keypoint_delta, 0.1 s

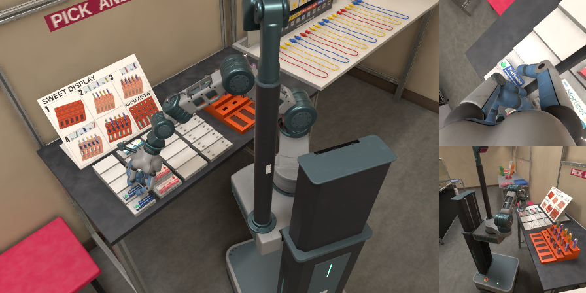R -355 976 780, -48 83 -29, 54 54 64, 0, tips 0 23 127, 24 0 157, 0 -18 94, -24 0 158. Base. Camera 1875, -4 71 70, 100 6 0

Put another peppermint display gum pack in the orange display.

R501511500497498498502503504t500505494i500500500m500495500r500500500 B500500500
